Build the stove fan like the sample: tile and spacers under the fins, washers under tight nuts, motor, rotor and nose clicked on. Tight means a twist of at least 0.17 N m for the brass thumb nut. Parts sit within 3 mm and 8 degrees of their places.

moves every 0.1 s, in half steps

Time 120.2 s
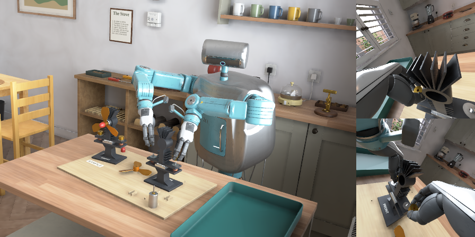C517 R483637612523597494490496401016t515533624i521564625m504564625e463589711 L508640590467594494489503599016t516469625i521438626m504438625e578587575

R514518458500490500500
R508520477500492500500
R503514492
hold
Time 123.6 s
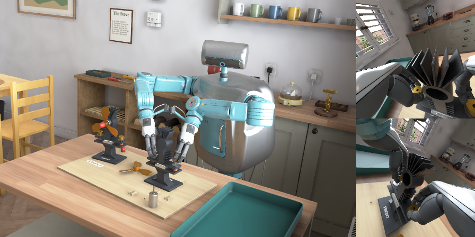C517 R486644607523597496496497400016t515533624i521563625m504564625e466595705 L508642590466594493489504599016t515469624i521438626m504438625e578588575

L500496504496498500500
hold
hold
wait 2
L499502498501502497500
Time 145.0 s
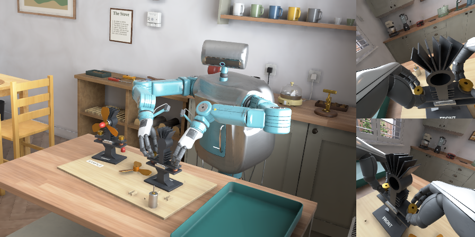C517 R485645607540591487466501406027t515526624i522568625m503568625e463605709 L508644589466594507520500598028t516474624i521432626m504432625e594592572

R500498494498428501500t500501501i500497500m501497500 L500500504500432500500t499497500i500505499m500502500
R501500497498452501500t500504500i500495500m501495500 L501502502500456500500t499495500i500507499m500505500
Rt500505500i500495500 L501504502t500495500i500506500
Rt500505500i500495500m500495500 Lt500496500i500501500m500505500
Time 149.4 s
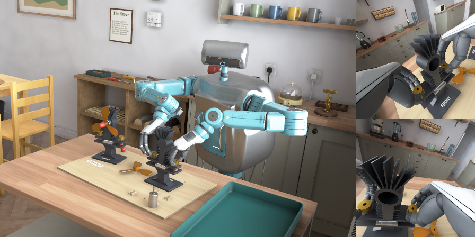C517 R485645607523591465416500445024t516527624i521566625m504566625e467605703 L508645590478594525574500568023t516471624i522434626m504434625e609593573

R497502497501416497500e472498543 L501500502501418502500t500503500m500497500
R497502497499414498500t500499500 L499498503501418502500i500497500m500499500
R496498495497416499500 L500498504500422500500t499501500
R496498495497420499500 L500498504500424500500t499501500m500499500
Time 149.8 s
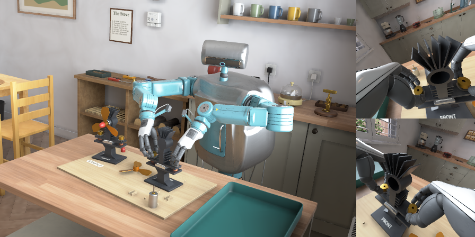C517 R485645607539591485462501408027t516526624i521568625m504568625e463606709 L508644589467594509525500597028t516474624i522431626m504432625e596591573

R498498494499424498500t499499500 L500502504500426500500i499502500m500499501
R500498496498442501500t499504500i500496500m500496500 L499502503500444500500t499496501i499507500m500504501
Lt500496500
R502500499498492501500i500496500 Lt500495500i500506499m500506499
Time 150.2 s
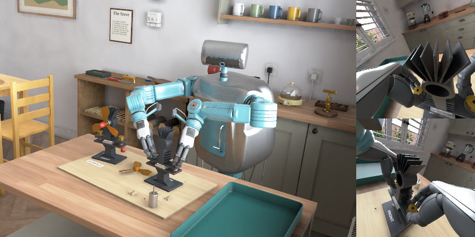C517 R485644606542591497493500400021t515529624i521565625m504565625e467610703 L508644589465594498494500600021t515472625i521437626m504435626e581589574

R500500500t500504500i500496500m500496500 Lt500498499i500503499m500501499
R499502503500520500500t501503499i500498499m500500501 L500500500499518498500t500492498i500506498m500502499
R500502504501550502500t501510497i499494498m500499499 L501500497499546498500t501488497i500508498m500502499
R502500506501570502500t502517495i499490497m500497498 L501498497500568500500t501488497m500503499e586508490
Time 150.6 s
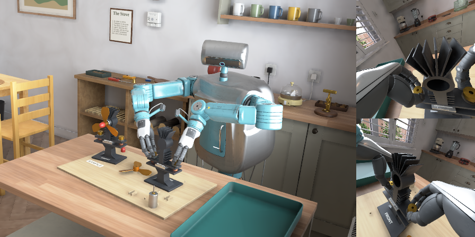C517 R485645607540591488472500404017t515531624i521564625m504563624e464609707 L508645589467594505515500599018t516470624i522438625m504437625e586590573

R504500505500576500500t502517495i499489497m500496498 L500498496500576500500t501486496i499510497m500504499
R503500503499580498500t502517495i500488496m500496499 L500500496500578500500t501484495i499511496m500505498
R503500503499584498500t503517495i500487496m500496499 L500500496500580500500t501483494i499513495
R503500501500584500500i499487496 L500500496502580499500e562512504
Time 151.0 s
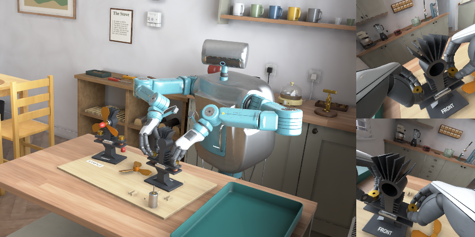C517 R485645607528591468424500435016t514532624i522564625m504562624e464602708 L508645590475594522565500576016t516469624i521438625m504437625e604593573

R504500500500582500500 L499500496503580501500
R503500501500580500500 L499500496501578502500m501505498
R502498499500566500500t502510497i500493498m500498499 L499498496501562502500t500491498i499507498m500503499
R500500500500536500500t500501500i501499500m501500500 L499498498501532502500t500499500i500501500m500501500
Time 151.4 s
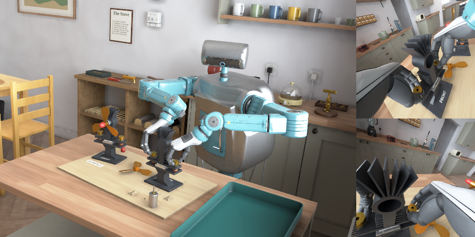C517 R485645607509591459402500479016t514531624i521564625m504561624e471602698 L508645589488594532593500537017t516469624i521438625m504437625e609595573

R498500501t500499500i500501500m500501500 Lt500501500i500499500m500499500
Rt500499500i500502500m500502500 L500498500500502500500t500501500i500498500m500498500
Rt500499500i500503500m500503500 Lt500501500i500498500m500498500
Rt500499500i500503500m500503500 Lt500502500i500498500m500497500
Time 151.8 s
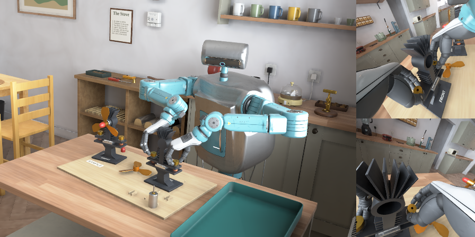C517 R485645607508591458402500481022t514528624i522566625m504564624e472602697 L508644589488594532593500536022t516471624i521435626m504435625e609595573

Rt500498499m500503500 Lt500503500i500498500
hold
Li500497500m500499500
R500500500500498500500t501499501i500501500m500502501 L500500500500496500500t500501500m500499500
R499500498500472500500t501499501 L501502502500472500500
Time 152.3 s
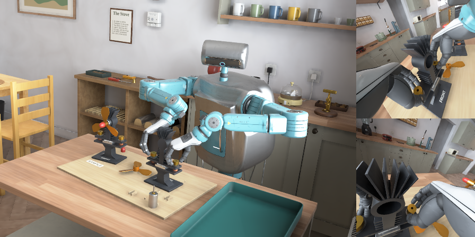C517 R485645607509591459402500480026t514526624i522568625m504567624e472602697 L508644589488594532593500536027t516474624i521432626m504432625e609595573

R497500497500440500500t501499501m500502501e463500547 L503502503500444500500t500501500
R495500498500422500500t501499500 L503500503500428500500m500499500e487506499
R495498498500418500500e465500553 L501498502500424500500
R497500497500416500500 L500500500501422502500
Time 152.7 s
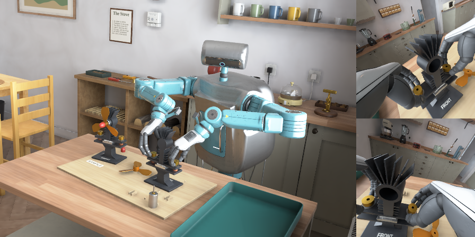C517 R485645606527591468423500436028t515525624i522568625m504568625e464602706 L508645589476594523568500574029t515475624i521431626m504431625e607595573

R496498495499418498500e487506522 L501498502501422502500
R496498495499422498500 L501500504500426500500
R497498493499424498500 L499500503500430500500
R498500494498428501500t500502500i500498500m500498500 L499502503500434500500t500498500i500503500m500502500
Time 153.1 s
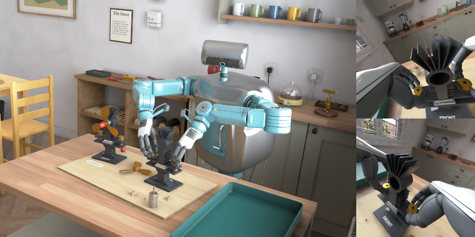C517 R485645606540591488469501405028t515525624i522569625m504568625e464606707 L508644589466594507521500598029t515475624i521431626m504431625e592592573

R500500496498452501500t500505500i500495500m500495500 L501502502500456500500t500496500i500506500m500504500
R502500499498480501500m500495500 L501500502501480497500t500496500m500504500
Rt500504500i500495500m500495500 Lt500496500i500505500m500504500
R501500502500502500500t500504500m500499500 L500500500500504500500t500496500i500501499m500504500
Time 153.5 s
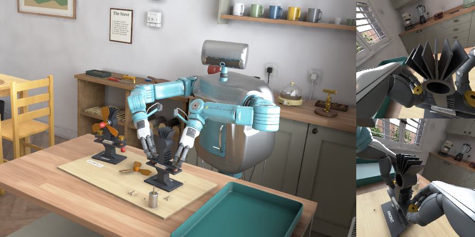C517 R485645606542591496490500400020t515529624i522564626m504564626e466609704 L508644589466594500500500600021t516471624i522436626m504435625e584591573

R499500503501528502500t500505499i499496499m500498499 L499500498500526500500t500499500i499503499m501500500e535498495
R501500504501556502500t501512496i499492497m500495498 L501500497500550500500t500493498i499507498m500501499
R503500507500570500500t502517494i499489496m501493497e481484529 L501500497500564500500t501488496i499509497m500503498
R502500506499576498500e492498512 L501502497500570500500t501486495i500510497m500504498
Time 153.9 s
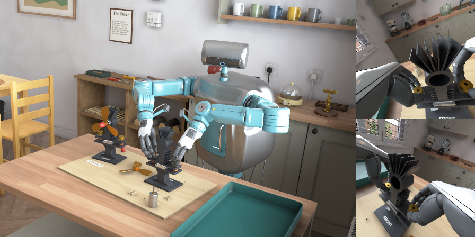C517 R485645606538591484460500409017t515532624i521563625m504564625e463605709 L508645589468594510529500596018t516469624i521438625m504436624e594592572

R501500504499582498500i499488496 L500500496500574500500t500485495i500511497m500504499
R503498503500586500500 L500500496500576500500t500484495i499512497m500504499
R503498503500588500500 L499500496500578500500i499512496
R503498503500588500500t501516495 L499502496501580502500t499483494i499513495m501506498e532504505
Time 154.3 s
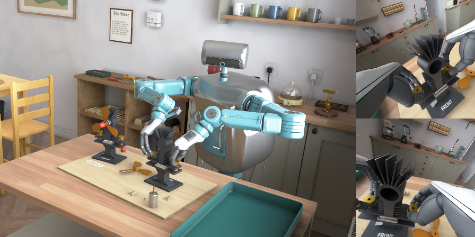C517 R486645606522591465415500447017t515531624i521562625m505563625e466604704 L508645589478594525574499567016t517468624i521439625m504437624e607596573

R503498501500578500500t501511497i499493498m500496499 L499500496501570502500t499489497i500508498m500504499
R501498502500548500500t500503500i500499500m500499500 L499500496501540502500t500497500i500502500m500501500
R498498501500506500500t501500500i500501500m500501500 L501500497500504500500t500501500i500499500m500499500
R496500500500460500500t501499500i500502500m500502500e473498534 L503502501502466499500t500501500i500498500m500498500
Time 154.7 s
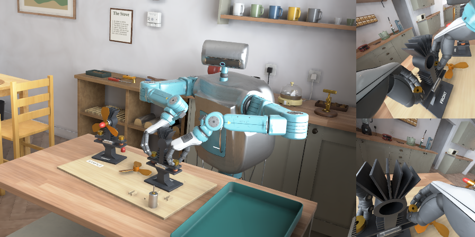C517 R485645606509591459402500479019t515529624i522563625m504564625e472603696 L508645589486594531591500542018t517470624i522438626m504436625e609596573

R494500500500428500500t501499500i500502500m500502500 L503502503502436499500t500501500i499498500m500498500
R494500500500414500500t500499499i500503500m500503500 L503500503500424500500t500502500i499498500m500498500
R495502498501412497500t499498499i500503500m500503500e466498550 L501500502498422501500t500503500i499497500m500497500
R496502495499412498500 L501498502500422500500i500498499
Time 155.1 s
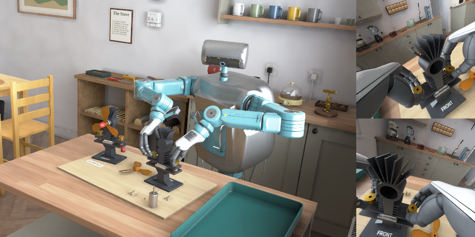C517 R485645606529591471428501431024t516527624i521566625m504567625e464604707 L508645589473594521560500580024t517472624i521434626m504433625e605595573

R498498494497414499500i500502500m500502500 L501498502501424502500m500499500
R496498495497418499500 L500498504500428500500t499501500i500498500
R498498494499422498500t500499501i500499500m499500500 L500500504500430500500t498500500i500499500
R500498496497442499500t500503501i500495500m500495500 L499502503500448500500t499496500i500504500m500504500
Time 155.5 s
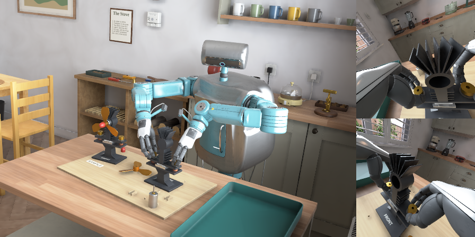C517 R485645606541591492478502402027t515526624i521568625m504569625e465608706 L508644589466594504512500599027t516473624i521432625m504432625e588592573

R501498497498472501500 L501502502500474500500i500505500
Rt500505500i500495500m500495500 Lt500496500i500505500m500504500
R501500502t500503500i500499500m500499500 Lt500501500i500502500
R501502502500520500500t500507498i499495498m500499499 L499500498499518498500t500493498i500505498
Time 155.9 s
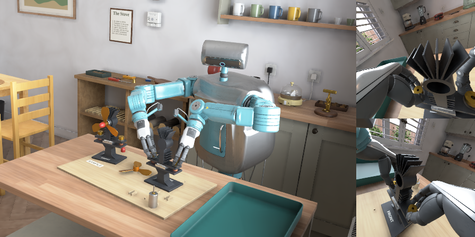C517 R485644606542591497490501400020t515529625i522564626m504563625e467609704 L508645589465594500500500600021t515471624i521436626m504436625e584592573

R500502504500548500500t501514496i499490497m500496498 L499500498499544498500t501486496i500509497m500503499e554500494
R502500506500568500500t502518494i499487496m500495498 L499500498500562500500t502481494i499511496m500504498
R504500505500576500500e489490517 L500500496500570500500m501504498
R504502505500586500500t502518494i499486495m500495498 L500500496500578500500t501483494i499512496m501506498
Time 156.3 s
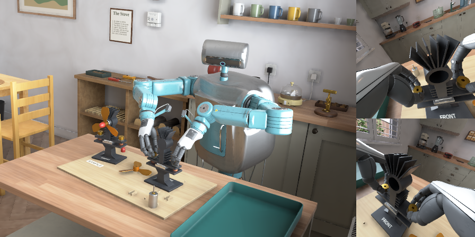C517 R485645606536591480450501413016t515532624i521563625m504562624e463605709 L508645589469594513538500593017t517468624i521437625m504437624e597594572

R503500503500594500500 L499500496502584499500
R503500503498594501500 L499500496503584501500t499483494
R503500501498592501500 L499500496501582502500
R503500501500580500500t502511497i500491497m500497499 L497498497501570502500t500489497i499508498m500504499
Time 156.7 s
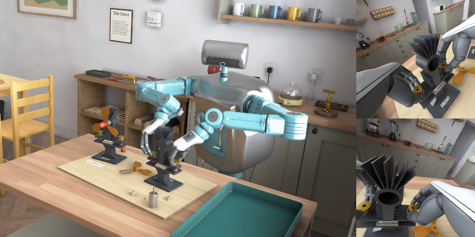C517 R486645606516591461408500462016t514531624i521563625m504562624e469605701 L508645589482594528583499556016t516468624i521437625m504437624e609597573

R500498500500546500500t500503500i500498500m500499500 L497498499501540502500t500498500i500502500m500501500
R498500501500506500500t500499500i500501500m500501500 L500500500501506502500t500501500i500499500m500499500e503492501
R496500500500460500500i500502500m500502500 L503500501500466500500t500501500i500499500m500498500e503494501
R495502498502428499500t500499499i500503500m500503500e455502556 L503500503501436497500t500501500i500498500m500498500
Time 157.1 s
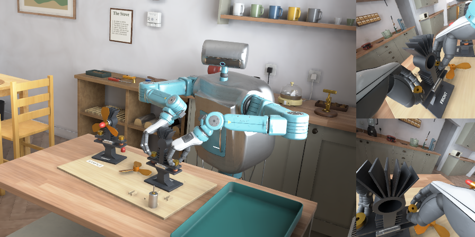C517 R485645606513591460405500470020t514529624i521564625m503563624e470605699 L508645589483594530587500549020t517470624i521435625m504435625e610596573

R495500498500414500500t500499500i500503500m500503500 L501500504500422500500t500502500i500498500m500498500
R495498498499412498500t500498500i500503500m500503500e467498552 L501498502499422503500m500498500
R497498497499412498500t500498500 L501498502501422502500t500502500
R496498495499414498500m500502500 L499500503500424500500t500502500i500499500m500499500
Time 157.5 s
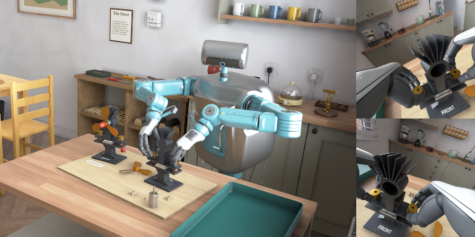C517 R485645607533591476439501420025t514527624i521568625m503566624e463605708 L508644589470594517548500588024t516472624i521433625m504433625e602595572

R495498493499418498500m500502501 L500502504500428500500t499503500m500499500
R497498493497422499500t501500500i500499500m501501501 L500500504500430500500t499500500i500501500
R500498496497442499500t501504501i500495500m501496501 L501500504502448499500t499496500i500505500m500504500
R502500499497472499500t501504500
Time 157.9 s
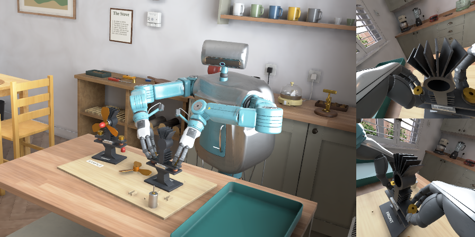C517 R485645606542591496487501401025t515527624i521566625m504567625e466610704 L508644589465594501503500600024t515472624i521434625m504433625e585593573

Rt500505500i500495500m500495500 L500500500499494498500t500496500i500505500m500504500
Rt500504499i499497499m500499499 L500500500t500499500i500501500m500499500
R498500501501520502500t501509497i499494498m500497498 L500502500500518500500t500492498i499506498m501501499
R499500503501550502500t501513496i499492497m500496498e478472530 L499502498500546500500t501485495i499510496m501503498e559504492
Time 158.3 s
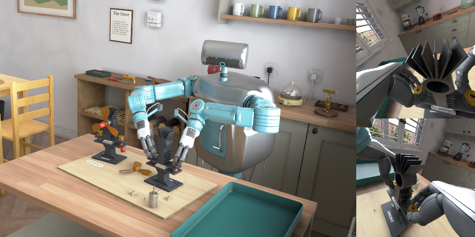C517 R485645606542591495486501401018t515530624i521563625m504564625e466610705 L508645589466594502505500600020t515470624i521436626m504436625e586593573

R500500506500570500500 L501500497500564500500t502481494i499513496m500505499
R500500506500578500500t501515495i500491497m500495498e488474520 L500500496500570500500t501483494m500505499
R502500506500582500500t502516495i500489496 L500500496500574500500i499513496
R501500504500586500500m500494498 L499500496500576500500t501483494
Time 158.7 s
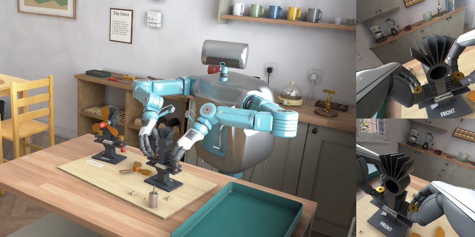C517 R485645606533591474437501422017t515532624i522563625m504564625e463604708 L508645589471594517551500586017t516469624i521437625m504437625e602595572

R503498503500588500500 L499500496502578499500
R503498503500590500500e541486441 L499500496502580499500
R503498503498584501500t501512497i499493498m500496499 L499500496501574502500t501488497i500509497m500503499
R501498502498552501500t500503499i500498499m500499499 L499500498501546504500t500497499i500503499m500501499
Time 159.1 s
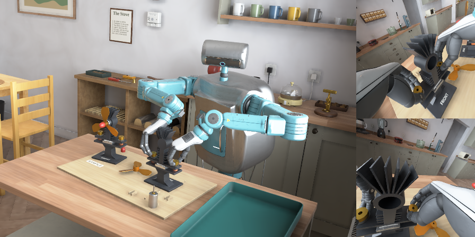C517 R486645606512591460404500473017t515531624i522562625m504563625e471602698 L508645589485594530588499547017t516469624i521437625m504437625e609597573

R498498501500512500500t500499500i500501500m500501500 L499500498501510502500t500501500i500499500m500499500
R496500500502464499500i500502500m500502500 L501500502500470500500t500501500i500499500m500498500
R494500500502430499500t501499500i500502500m500502500e455502556 L503500503499438498500t500501500i500498500m500498500
R494500500500414500500t500499500i500503500m500503500 L503500503500424500500t500502500i500498500m500497500
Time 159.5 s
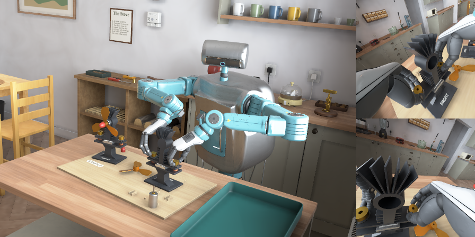C517 R485645606518591463409501458022t516528624i522564625m504565625e468603701 L508645589481594528580499559022t516471624i521434626m504434625e609597573

R495500498500412500500t499499499e465496553 L501498502501424502500t500503500i499497500m500497500
R497500497499414498500m500502500 L501498502501424502500t500502500
R498498494499418498500t500499500 L501500502500426500500m500499500e428484496
R496498495497422499500t500498500i500501500m500501500 L500500504500430500500t500501500
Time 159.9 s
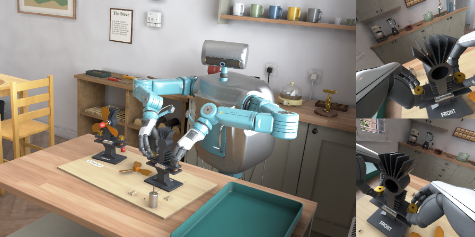C517 R485645606536591481450502414025t515527623i522567625m504567625e463603709 L508645589468594513538500592027t516473624i520431626m504432625e598596572

R498498494497424499500t500498501 L500500504500432500500t500502500
R500500496497436499500t500503501i499498501m500496501 L499502503499442498500t500497501i501506500m500503501e422484509
R501500497497462499500 L499502503499468498500m500504501
Rt500505500i499496500m500495500 Li500506499m500504500
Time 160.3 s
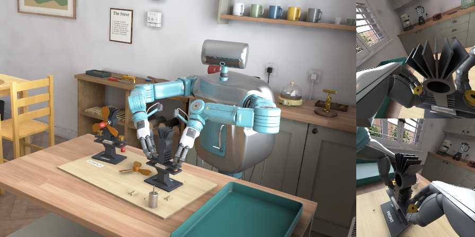C517 R485645606542591496490500401022t515528625i521566626m504565626e466608704 L508645589466594500501500600022t516472625i521436626m504434626e584593573

Rt500502499i500498499m500499499 L502500499t500498499m500501499
R500500500501512502500t501508498i500494499m501497499 L500500500500512500500t500493498i500506498m500502499
R499500503501540502500t501515495i500490497m501495498 L501500497500536500500t500487496i500509497m500503498
R502500506500564500500t502519494i499488496m500494498e476476533 L501500497500556500500t501486496i500510497m500504499
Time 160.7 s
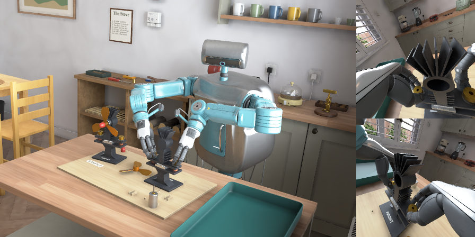C517 R485645606541591492479501402017t515530624i522563625m504562625e465607706 L508645589466594504512500599018t516469624i521438625m504436624e588593573

R502500506500574500500e484492524 L501500497500566500500t501485496i499511497m500504499
R504500505500580500500i499488496m500494498 L500498496500572500500t501484495i499512497m500504499
R503500503500584500500 L500498496500576500500t501483494i499512496m501505498
R503498503500586500500 L500500496502578499500t500482494i499514495m501506498
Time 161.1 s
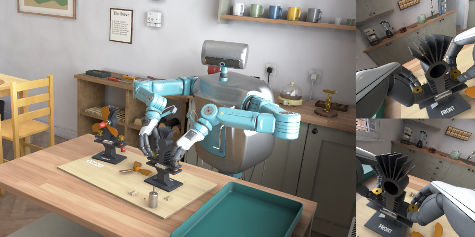C517 R485645607530591472430500428016t515532624i521564625m504562625e464604708 L508645589473594519558500582016t516468624i522438625m504437625e604597572

R503498501499590498500 L499500496502580499500e547502505
R503500501498590501500t503516495i499489496m500495498 L499500496501580502500t500484495i499512496
R503498501498566501500t501508498i500495499m500498499 L499498498501558504500t500493498i499505498m500503499
R500498500500530500500t500500499i500501500m500501500 L499498498501528502500t501500500i500499500m500499500
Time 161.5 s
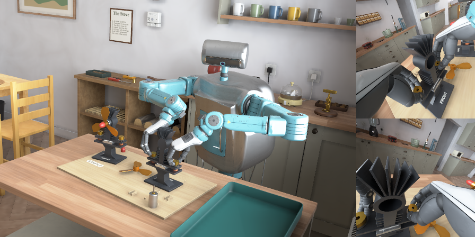C517 R486645606509591459402500478017t515531624i521563625m504562625e472603697 L508645589486594531590500543017t516468624i521438625m504436625e610597573

Rt500499500i500501500m500501500 Lt500501500i500499500
Rt500499500i500502500m500502500 Lt500501500i500499500m500498500
R500500500500500500500t501499500i500503500m500503500 Lt500502500i500498500m500498500
Rt501498500i500504500m500504500 Lt500503500i500496500m500496500
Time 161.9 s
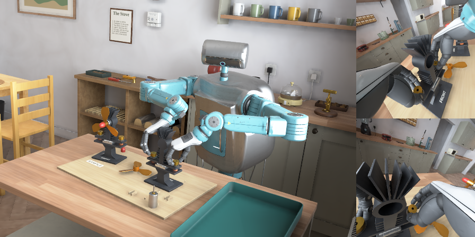C517 R485645606508591459402500481023t514528624i522566625m504565625e473603696 L508645589487594532592500539022t516471624i521435626m504434625e609597573

Ri500502500 Lt500503500i500497500m500498500
Li500497500
Rt500499500m500502500 Lt499502500
R500502500500490500500t500499500i500501500 L502502499500490500500m500499500
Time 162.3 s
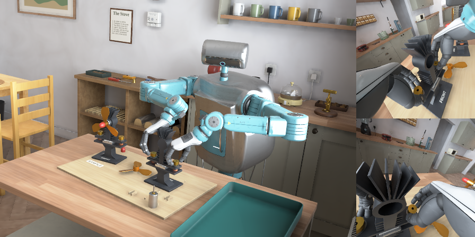C517 R485645606508591459402500481026t515526624i522568625m504568625e473603696 L508645589487594532592500540027t516474624i522431626m504432625e609597573

R497502499500458500500 L503502501500462500500
R496500500500428500500t500499500 L503502503500434500500t499501500
R494500500500414500500e455504561 L501498504500422500500
R497500497499412498500e466494550 L501498502500422500500
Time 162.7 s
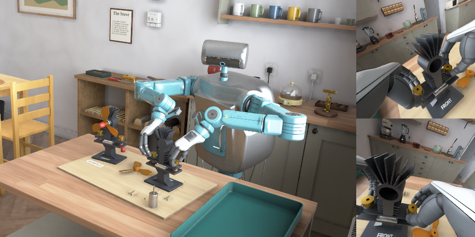C517 R485645607527591468423500436028t515525624i522569625m504568625e465605705 L509645589475594522565499576029t515475624i522431626m504431625e608597573

R496498495499416498500 L500498500500424500500
R496498495499420498500m501501501 L499500503501426502500
R496500495499422498500 L500502504500428500500
R498500494498424501500 L500502504500430500500e409484508
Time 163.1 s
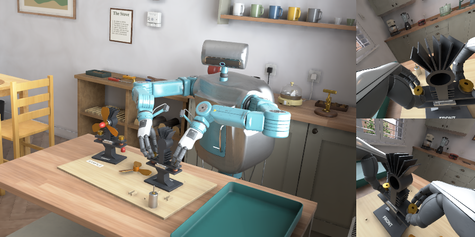C517 R485645606541591488470501405028t515525624i522569625m505569625e464606708 L508645589466594506518500598029t515475624i522431626m504431625e593596572

R500500496498438501500t500504500i500496500m500495500 L499500503500444500500t500495500i500506500m500504500
R501498497497466499500 L500500500499470498500
R502500499t500504500i500495500m499500500 Lt500495500i500506500m500504501
Rt500503500i500495500 L500500500500500500500t500501500m500504501
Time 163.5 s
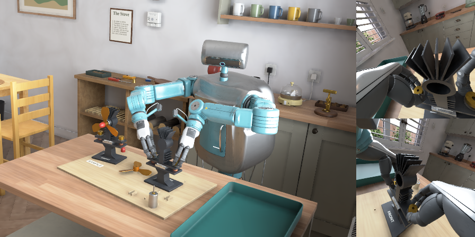C517 R485645606543590496491500400021t515529624i522564625m504566625e467610704 L508645589466594499498500600021t515472625i522437626m504435626e583594573

R501500502501514502500t500503500 L500500500500514500500t500498499i499503499m500500499
R499500503501542502500t500501500i499499500m500498500 L501500497500540500500t501490497i499507497m500501498
R500502506501564502500t501507498i499495498m501495499e477480535 L501500497500560500500t502482495i499511496m500503498
R503502507500574500500t502514496i499491497m501494498e487494520 L501500497500570500500t501480494i499513496m500504499
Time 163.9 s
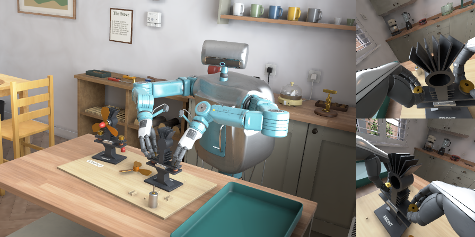C517 R485645606538591484460500408018t515531624i521564626m504565625e464607708 L508645589467594510528500596017t517469624i521438625m504437624e592595572

R502500506500580500500t502517494i499487495m500494497e499498503 L500500496500574500500t500482494m500504499
R501500504500584500500m500494498 L500500496500578500500m500504499
R503498503500588500500t501516495i499486495m500493498 L500500496500580500500
R503498503500588500500 L499500496500582500500t499483495
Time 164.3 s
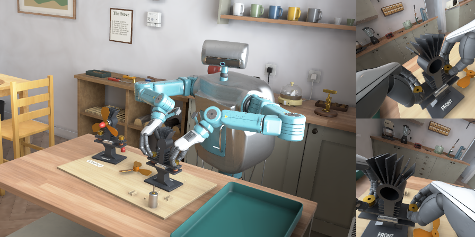C517 R486645606522591465415500447016t515532624i521563625m504564625e465606705 L508645589478594525575499566016t517469624i521438625m504437624e607598573

R503498503500588500500t501515495i499488496m500495498e546488437 L499500496501580502500t499485495i500512496
R501498502500564500500t501507498i500495498m500498499 L499500496501558502500t499493498i500505498m500502499
Rt500501500i500501500m500501500 L500500496501526502500t501500500i500499500m501500500
R496498501500482500500t501500500i500502500m500502500 L502500499500484500500t500501500m500499500
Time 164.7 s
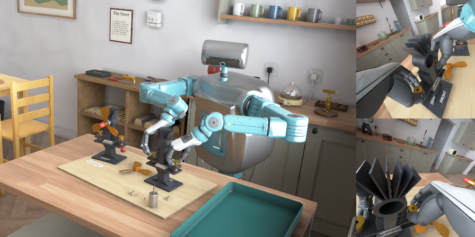C517 R485645606509591459402500479019t515530624i522564625m504564625e472605696 L508645589486594531592500540019t518470624i521436626m504436624e609599573

R494500500500442500500t500499500i500502500m500502500 L503500501502446499500t500501500i499499500m500498500
R494502500499418498500t500499499i500503500m500503500e452504564 L503500503500424500500t499502500i499498500m500498500
R495500498499410498500t499499499i500503500 L503500501500420500500t500503500i499498500m500497500
R497500497499410498500e474496543 L501498502501420502500i500498500m500498500
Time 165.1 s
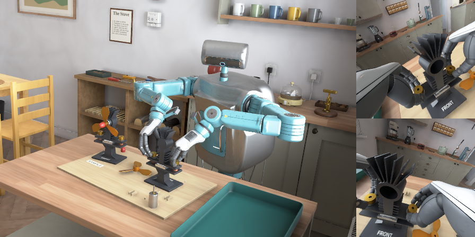C517 R485645606530591471428501430024t515528623i522567625m504567625e465606706 L508645589473594521560500580024t517472624i520434626m504433625e607598573

R497500497499412498500m500501500 L499498503501420502500
R496498495497418499500t500499500i500501500 L500500504500424500500e412482500
R497500493497420499500m500501500 L500502504500428500500t499501500i500498499m500499500
R500498494497430499500t500501501i500498500m500498501 L500500504500434500500t498497501i501505500m500502501
